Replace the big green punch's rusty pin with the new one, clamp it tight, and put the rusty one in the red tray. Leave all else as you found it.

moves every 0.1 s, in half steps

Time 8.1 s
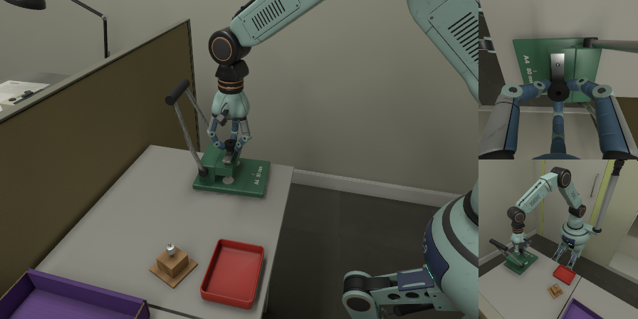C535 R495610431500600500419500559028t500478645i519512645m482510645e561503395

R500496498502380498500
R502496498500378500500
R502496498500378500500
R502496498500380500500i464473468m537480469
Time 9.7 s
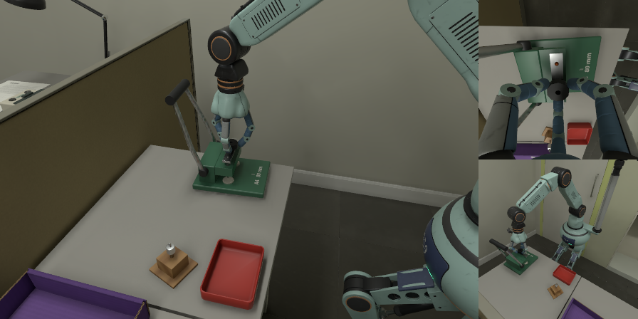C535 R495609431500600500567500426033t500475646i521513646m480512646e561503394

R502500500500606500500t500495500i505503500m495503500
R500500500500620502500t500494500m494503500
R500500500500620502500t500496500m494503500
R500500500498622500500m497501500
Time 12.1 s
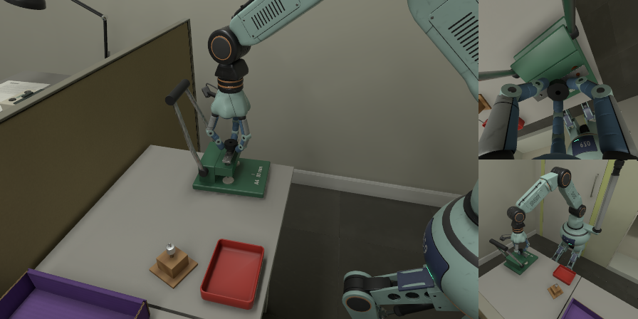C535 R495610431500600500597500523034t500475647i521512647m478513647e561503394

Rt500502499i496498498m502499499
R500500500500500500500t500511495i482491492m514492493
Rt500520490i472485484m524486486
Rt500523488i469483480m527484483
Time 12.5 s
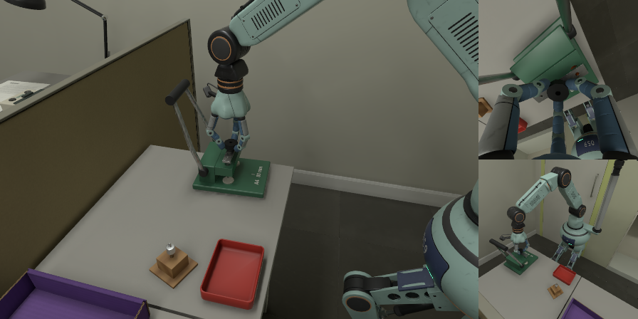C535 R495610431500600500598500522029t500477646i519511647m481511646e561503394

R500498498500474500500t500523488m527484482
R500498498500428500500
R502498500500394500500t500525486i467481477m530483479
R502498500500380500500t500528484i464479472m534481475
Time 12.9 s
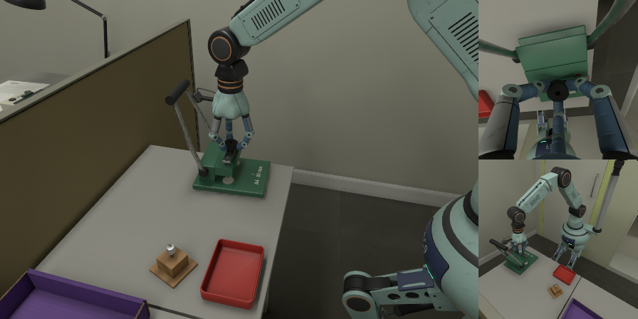C535 R495610431500600500571500570028t500477646i518511646m481511646e561503394

R502498500500380500500t500532481i461477467m537479470
R502498500500378500500
R502498500500380498500
R502498500500378498500t500531481
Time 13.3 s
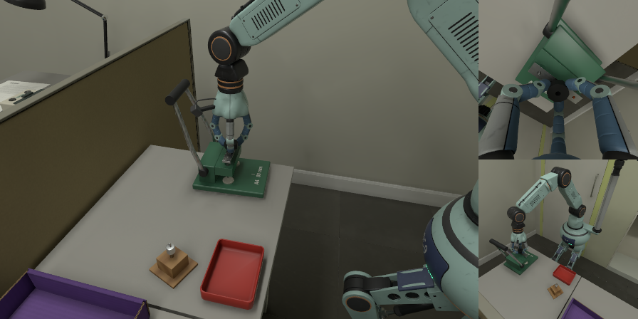C535 R495610431500600500490500599028t500478646i518510646m481512646e561503394

R502498500500378498500
R502498500500380500500
R502498500500382500500
R502498500502382500500
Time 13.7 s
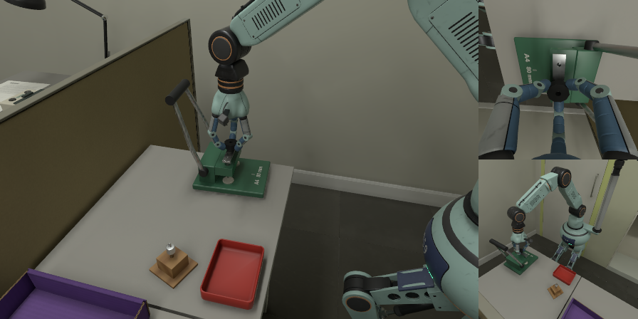C535 R495610431499600500416500554028t500478645i518511646m481512646e561503394

R502498500502382498500t500531481i460477466m537477469
R502498500500380498500
R502498502500380498500
R502498502502382500500
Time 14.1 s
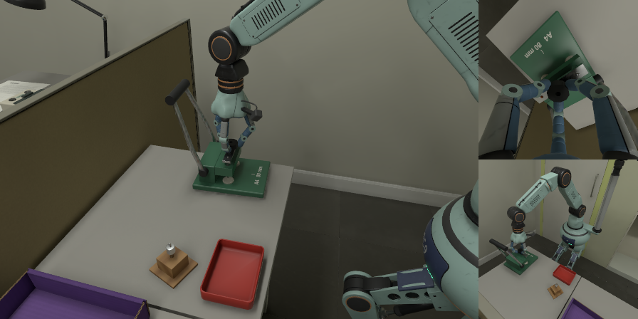C535 R495610431500600499402499480028t500478645i518511646m481512646e561503394

R500498502502380500500
R500498500502380498500
R500498500502382498500
R500498502500382500500
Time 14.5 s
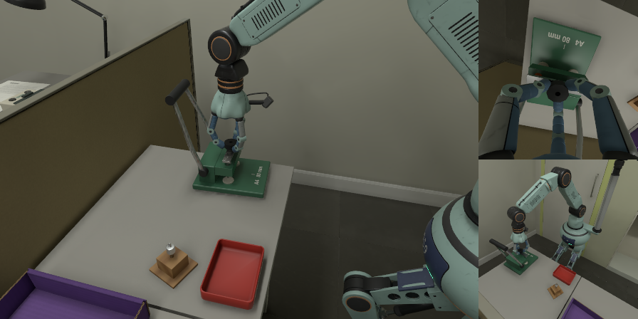C535 R495610431500600500464500407027t500478645i518511646m481511646e561503394

R500498502500380500500
R500498500502380500500
R500498500502380500500
R500498500502380500500
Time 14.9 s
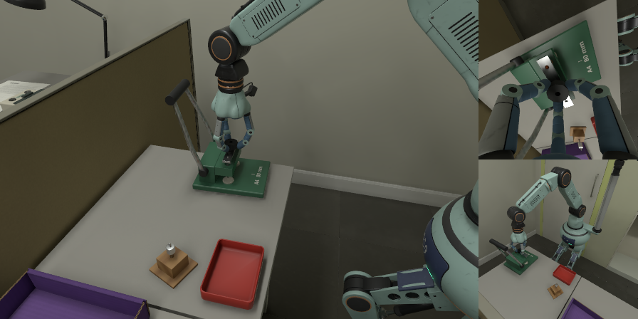C535 R495610431500600500539500408027t500478645i518511646m481511646e561503394

R500498500500404500500t500517492i478487487m522487488
R500498500500448500500t500501500i499500500m501500500
R500500500500506500500t500498500i501501500m498501500
R500500498500568502500t500496500i503502500m497502500
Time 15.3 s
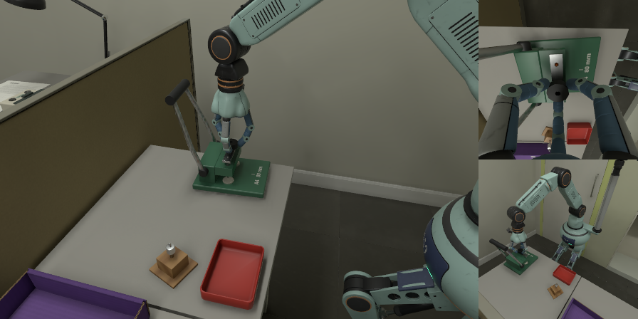C535 R495609431500600500567500425033t500475646i520512647m479513646e561503394

R500500500500606502500t500494500i507504500m495503500
R500500500500618500500t500493500i508505499m494503500
R500500500500620500500t500496500i506503499m496502500
R500500500500622500500i502501500
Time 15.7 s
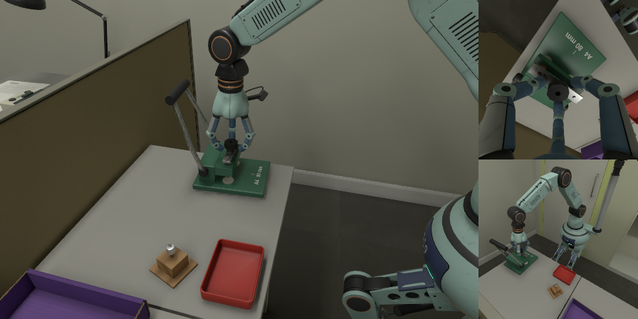C535 R495609431500600500496500400046t500469646i527516646m473516646e561503394

R500500500500620500500
R500500500500620500500
R500500500498620502500
R500500500498620502500
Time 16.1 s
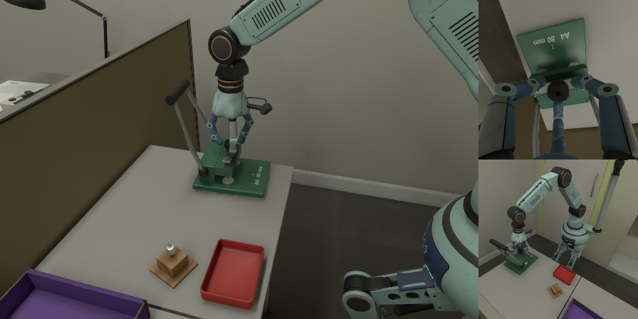C535 R495609431500600500414499450047t500469646i527516647m473516646e561503394

R500500500500620500500
R500500500500620500500
R500500500500620500500
R500500500500620502500
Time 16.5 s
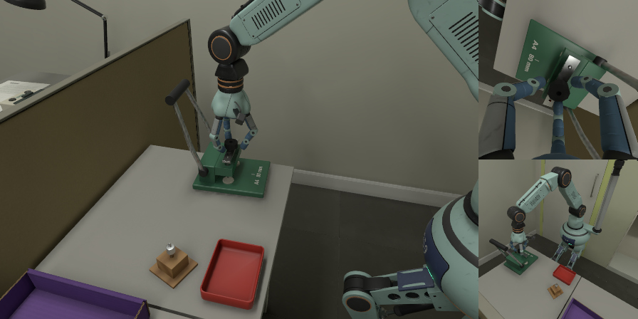C535 R495609431500600500407500536047t500469646i527516647m473516646e561503394

R500500500500620502500
R500500500498620502500
R500500500498620500500
R500500500500620500500
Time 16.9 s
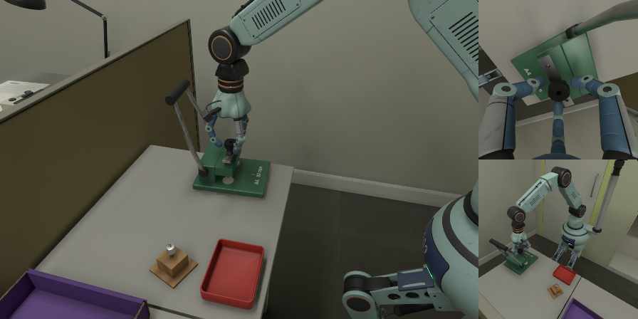C535 R495609431500600500470500595047t500469646i527516647m473516646e561503394

R500500500500620500500
R500500500500620502500
R500500500500620502500
R500500500500618500500
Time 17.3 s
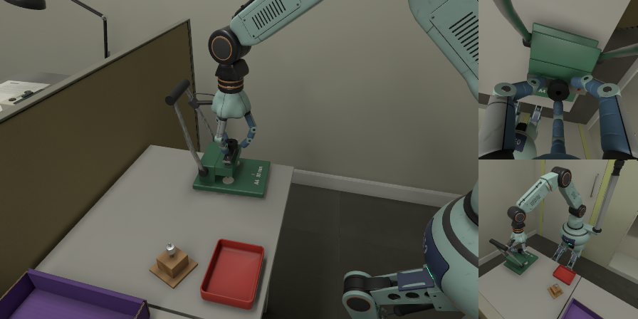C535 R495609431500600500556500583047t500469646i527516647m473516646e561503394

R500500500498620500500t500511500i491494500m509495500
R500500500500620502500t500508498i489493496m510494496
R500500500500594500500t500502500i497498500m503498500
R500500500500546500500m500500501
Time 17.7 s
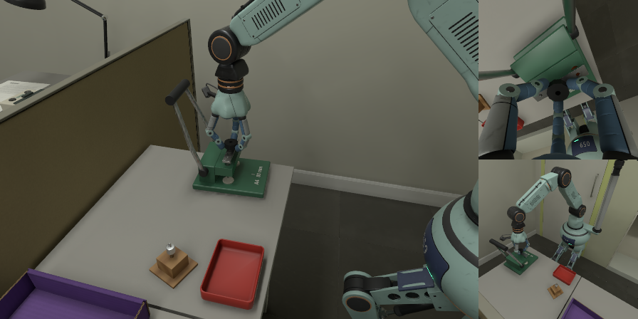C535 R495610431500600500597500523034t500474646i522512646m479513646e561503394

Rt500513495i483492492m515491493
Rt500527487i467482478m532482479
R500500500500500500500t500530484i464480473m535480474
Rt500523488i471484480m529484481
Rt500522489i471484481
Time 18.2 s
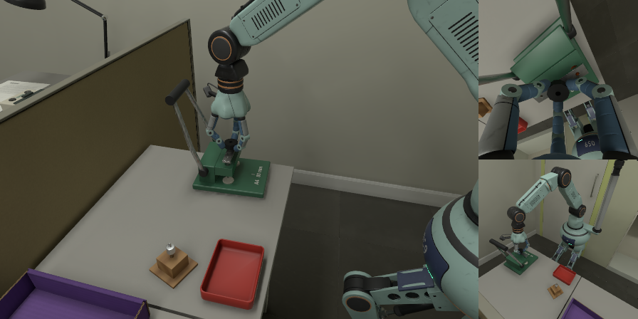C535 R495610431500600500598500521028t500478645i519511645m481511645e561503394

R502498500500474500500
R502498500500426500500
R502498500500392500500t500524487i469483478m530484479
R502498500500382498500t500527485i466481474m534482475
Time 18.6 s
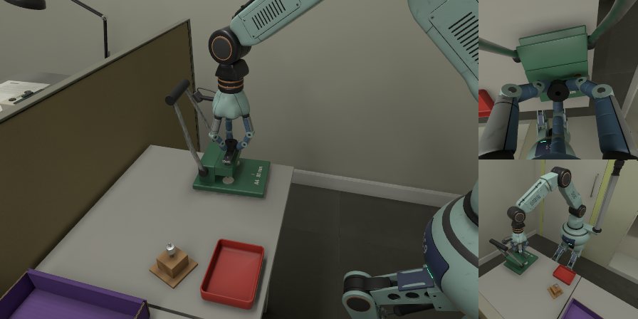C535 R495610431499600500571501571028t500478645i519511645m481511645e561503394

R502498500502380498500t500530482i462479470m537480471
R502498500502378500500t500531480i461478467m538479468
R502498500500380500500t500531481
R502498500500380498500
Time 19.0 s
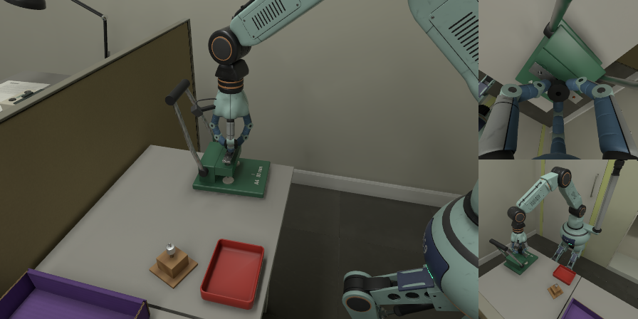C535 R495610431500600500490500599028t500479645i519511645m481511645e561503394

R502498500500380498500
R502498500500380500500
R502498500500382500500
R502498500502382498500
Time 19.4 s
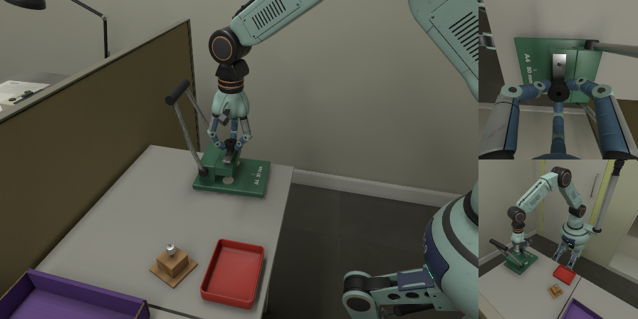C535 R495610431499600500416500555028t500479644i519511645m481511645e561503394

R500498500502380498500
R500498500500380498500
R502498500500382500500
R502498500500382500500
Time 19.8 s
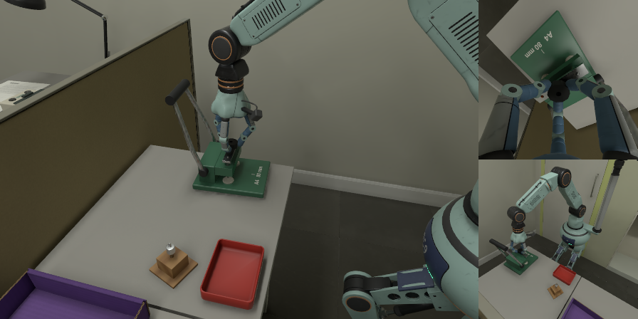C535 R495610431499600500405499470028t500479644i519511645m481511645e561503394

R502498500502380498500m539480468
R500498500502380498500
R502498498500380500500
R502498498500382500500
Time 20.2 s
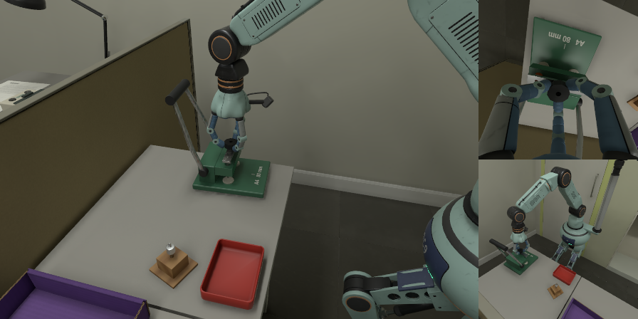C535 R495610431500600500454500411028t500479645i519511645m481511645e561503394

R502498498502382500500
R502498498502380500500
R502498500500380498500
R502498500500382498500
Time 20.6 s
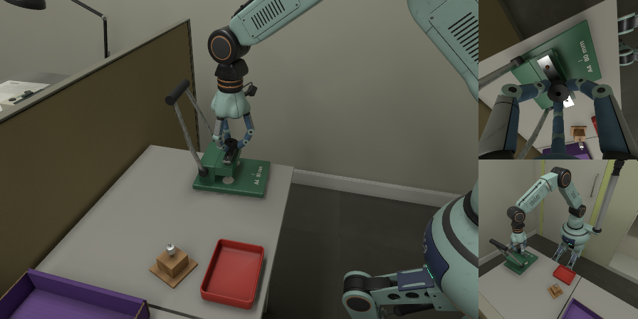C535 R495610431500600499549499413028t500479645i519511645m481511645e561503394

R502498500500404500500t500516492i477488487m523489487
R502498498500446500500t500499500i499500500m501500500
R502498500500504500500t500498500i502501500m498501500
R502498500500568500500t500497500i503502500m497502500
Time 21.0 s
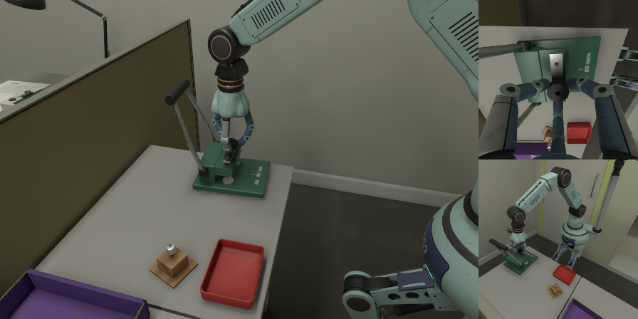C535 R495609431500600499567500425033t500476645i521512646m479513646e561503394

R502500500500608500500t500497500i503502500m497502500
R500500500500618500500m498501500
R500500500500620502500i502501500m498501500
R500500500500620502500t500498500i502502500m498501500
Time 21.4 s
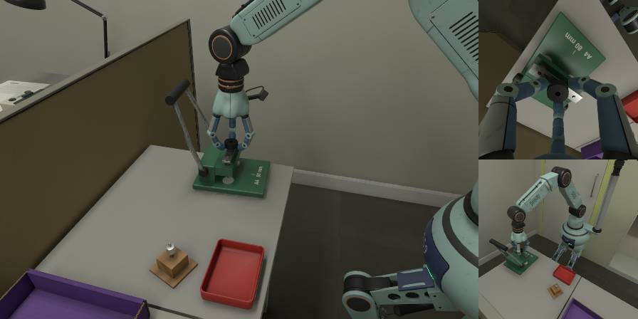C535 R496609431499600500485500401039t500473645i524514646m476514646e561503394

R500500500500620500500t500497501i503502501m498501501
R498500500500620500500t500497501m498501501
R498500500500620500500
R500500500500620500500
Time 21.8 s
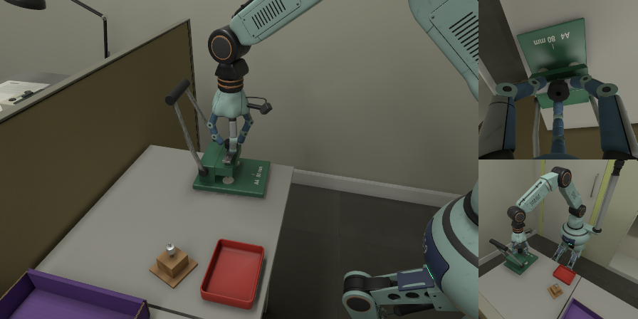C535 R495609431500600500420500440044t500470646i526515647m474515646e561503394

R500500500498620500500
R500500500498620502500
R500500500500622502500
R500500500500620500500
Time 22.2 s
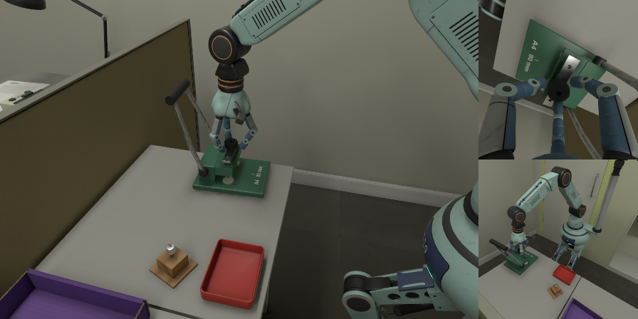C535 R495609431500600500407500537044t500470646i526515647m474515647e561503394

R500500500500620500500
R500500500500618500500
R500500500500620502500
R500500500500620502500
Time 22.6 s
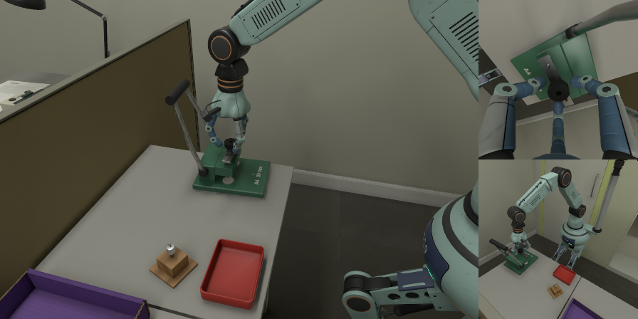C535 R495609431500600500470500596044t500470646i526515647m474515647e561503394

R502500500498620502500
R500500500498620500500
R500500500500620500500t500510500i496497500m504498500
R500500500500620500500
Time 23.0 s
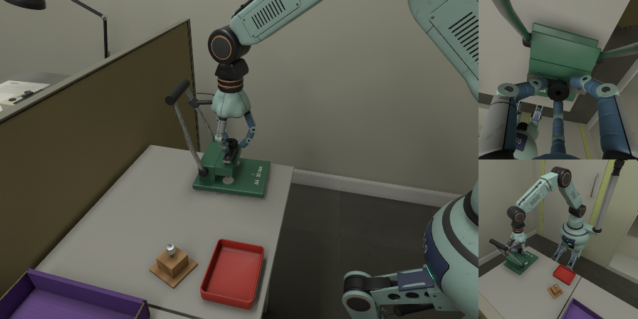C535 R495609431500600500547500588042t500472646i526515647m475515647e561503394

R500500500500592502500t500504500i495497500m504498500
R500500502500544500500t500499500i495498500m504498500
R500500502500512500500i495497500m504498500
Rt500502499i498499499m501499499
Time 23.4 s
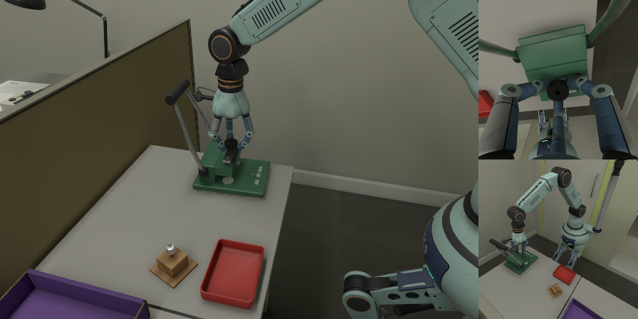C535 R495609431500600500579500561033t500474647i521512647m480512647e561503394

Rt500516494i484491492m515491492
Rt500527487i471484481m528484482
Rt500533481i464479472m535480473
R500500500t500527486i470482479m528483481
Rt500525487i471482480m527483482
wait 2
R500500500500452500500
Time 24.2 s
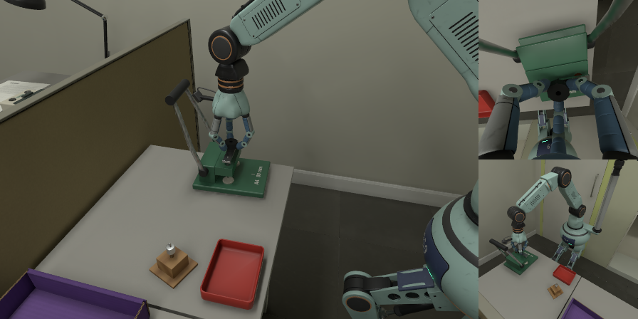C535 R495609431500600500579500561028t500477646i519512646m482511645e561503394

R500500500502402500500m526482482
R500500500502382498500t500527485i470479477m529483479
R500500500500380498500t500530482i467477473m533481475
R500500500500380498500t500533480i464475469m536480471
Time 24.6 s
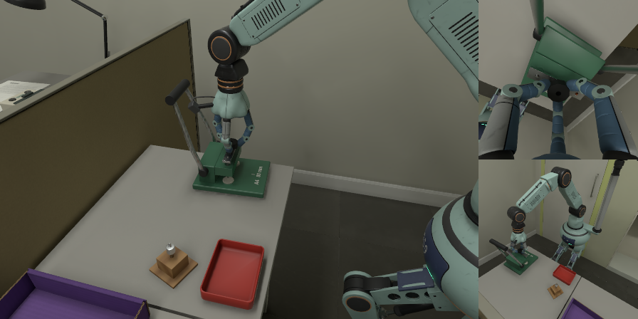C535 R495610431500600500511500599028t500478646i518513646m481510645e561503394

R502500500500382500500t500534479i463474467m538479469
R502500500500382500500
R500498500500382498500
R500498498500380498500
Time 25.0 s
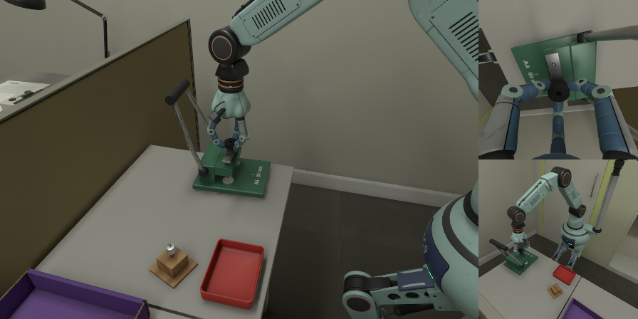C535 R495609431500600500430500572027t500478646i518513646m482510645e561503394

R500500498500380500500
R502500498500380500500
R502498498502380500500i464473467
R502498498502380498500
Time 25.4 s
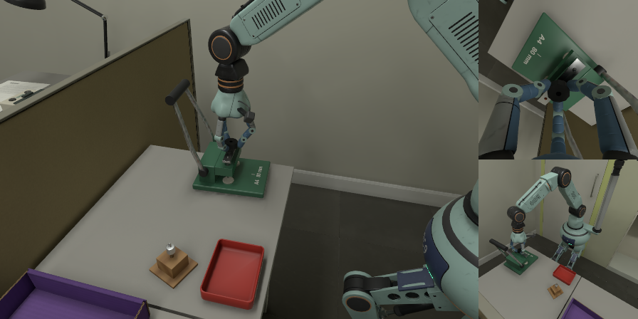C535 R495609431500600500400500491027t500478646i518513646m481510645e561503394

R502498498500380498500
R502498498500382498500
R502498498500380500500i465472467
R502498498500382500500
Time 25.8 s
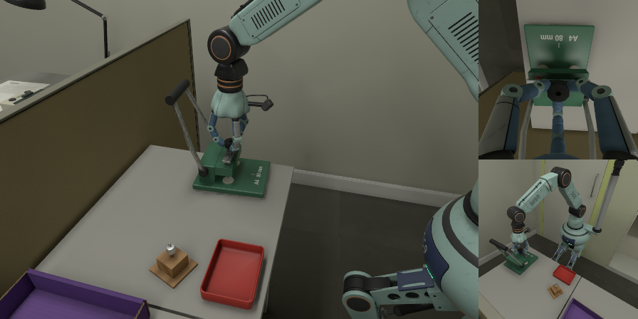C535 R495609431500600500444500417027t500478646i518513646m481510645e561503394

R502498500500382500500
R504498499502380498500
R504498499502380498500
R502498500500380500500
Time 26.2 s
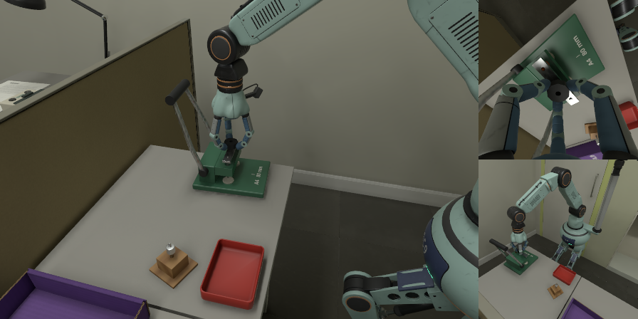C535 R495609431500600500529500404027t500478646i518512646m481510645e561503394

R502498500500390500500t500527485i470479478m531484479
R502498500500424500500t500510496i489491495m512494495
R502500500500472500500t500499500i501500500m499500500
R502500502500538500500t500497500i502501500m497501500
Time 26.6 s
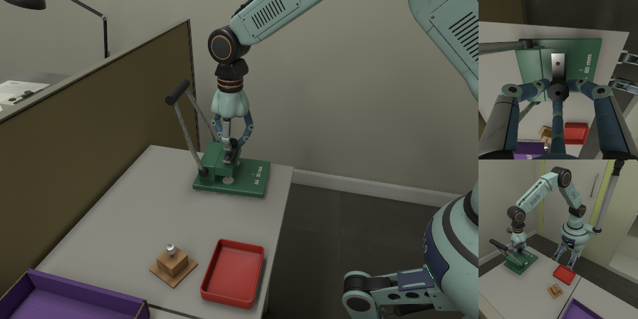C535 R495609431500600500575500434030t500476646i519513646m480510646e561503394

R502500500500592500500t500496500i504502500m496502500
R500500500500616500500t500494500i507503500m494504500
R500500500500620500500t500495500m494504500
R500500500500620500500m496503500
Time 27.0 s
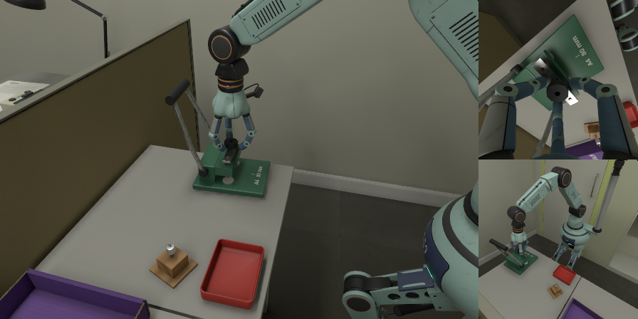C535 R495609431500600500518500402041t500470646i524515646m475513646e561503394

R500500500500620500500m499501501
R500500500500620502500
R500500500500620502500
R500500500500622500500
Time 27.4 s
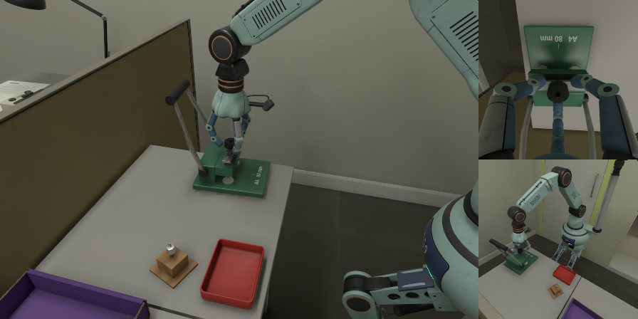C535 R496609431500600500427500432046t500469646i527516646m473515647e562503394

R500500500500620500500
R498500500500620502500
R500500500500620502500
R500500500498620502500
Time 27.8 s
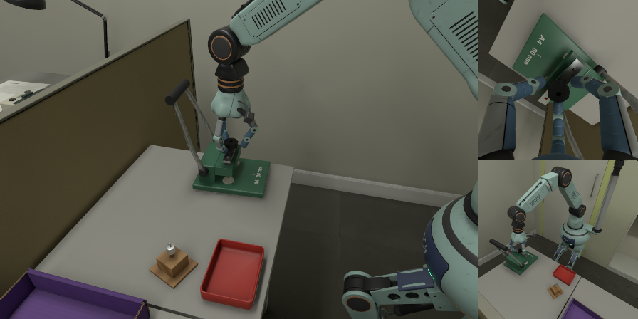C535 R495609431500600501400500504046t500469646i527516646m473515647e561503394

R500500500498620502500
R500500502500618500500
R500500500500620500500
R500500500500620502500
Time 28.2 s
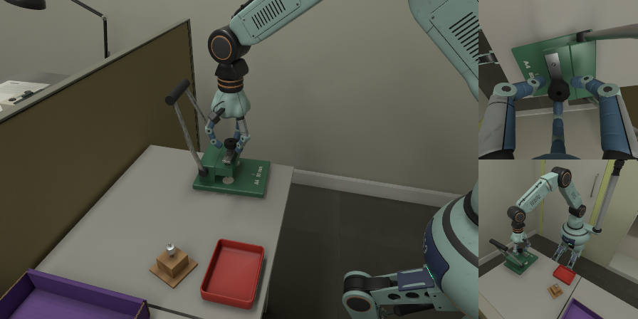C535 R495609431500600500450500586046t500469646i527516646m473515647e561503394

R500500500500620502500
R500500500498620500500
R500500500498620500500t500505500i496497500m506497500
R500500500500620502500t500504499i497498499m505498498
